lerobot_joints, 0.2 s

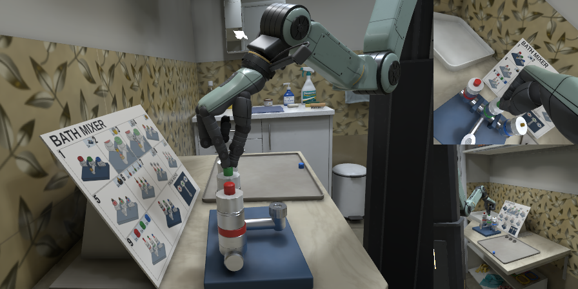R joints 14 22 93 -17 -80 26, 681 -192 182, 1 0 -100, 74 -67 1, 0, tips 19 46 149, 23 59 149, 8 53 84, -13 49 75. Torso joints 753. Base. Camera 1104 140 337, -75 -62 -23, -63 78 -7
{"j1.pos": 14.0, "j2.pos": 21.6, "j3.pos": 92.5, "j4.pos": -16.8, "j5.pos": -80.4, "j6.pos": 26.2, "grip.pos": 0, "thumb_x.pos": 18.7, "thumb_y.pos": 46.2, "thumb_z.pos": 149.4, "index_x.pos": 22.8, "index_y.pos": 59.4, "index_z.pos": 149.4, "middle_x.pos": 7.7, "middle_y.pos": 52.7, "middle_z.pos": 84.2, "ring_x.pos": -13.3, "ring_y.pos": 49.3, "ring_z.pos": 75.0, "t1.pos": 753.4, "forward.pos": 0.0, "left.pos": 0.0, "turn_left.pos": 0.0}

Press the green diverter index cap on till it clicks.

{"j1.pos": 13.8, "j2.pos": 20.6, "j3.pos": 94.2, "j4.pos": -18.5, "j5.pos": -82.6, "j6.pos": 28.9, "grip.pos": 0, "thumb_x.pos": 20.2, "thumb_y.pos": 55.4, "thumb_z.pos": 146.9, "index_x.pos": 23.6, "index_y.pos": 53.6, "index_z.pos": 147.9, "middle_x.pos": 7.7, "middle_y.pos": 52.7, "middle_z.pos": 83.8, "ring_x.pos": -13.3, "ring_y.pos": 49.5, "ring_z.pos": 75.0, "t1.pos": 752.7, "forward.pos": 0.0, "left.pos": 0.0, "turn_left.pos": 0.0}
